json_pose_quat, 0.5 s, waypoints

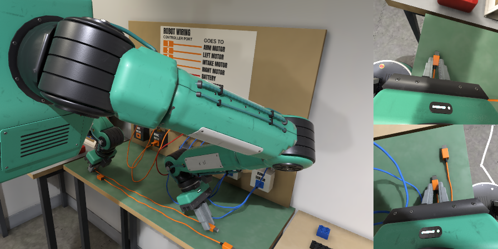R 441 -247 816, 2 -57 -82, -100 -4 0, 15. L 405 295 816, -2 59 -81, 100 4 0, 15. Base. Camera -146 -589 1385, 75 57 -35, 62 -79 5
{"right": {"position": [0.441, -0.247, 0.816], "rotation": [0.208, 0.688, -0.661, 0.217], "gripper": 0.015}, "left": {"position": [0.405, 0.295, 0.816], "rotation": [0.222, -0.658, -0.688, -0.213], "gripper": 0.015}, "base": [0.000, 0.000, 0.000]}

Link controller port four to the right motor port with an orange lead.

{"right": {"position": [0.446, -0.240, 0.854], "rotation": [0.196, 0.713, -0.635, 0.226], "gripper": 0.000}, "left": {"position": [0.411, 0.295, 0.852], "rotation": [0.207, -0.685, -0.663, -0.221], "gripper": 0.000}}
